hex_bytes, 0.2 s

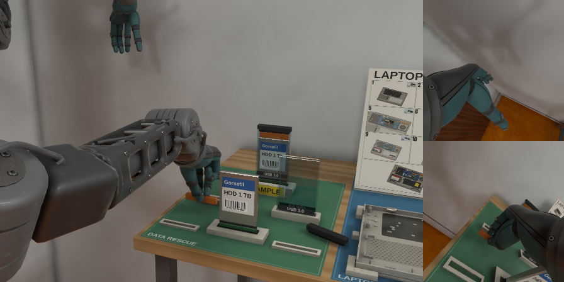R -18 331 774, 12 97 21, 32 -23 92, 2, tips 15 37 124, 23 55 125, 7 54 125, -10 41 58. L -223 72 1194, 12 99 -3, 50 -8 -86, 96, tips 15 12 123, 21 -106 124, 4 -106 125, -13 -107 122. Camera 373, 0 28 96, 100 -1 0

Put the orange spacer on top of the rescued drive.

78D83E6188458057FFFFF80080080080080080080080080080080C7F2800800800800800800000800800800800800800800800800800800800
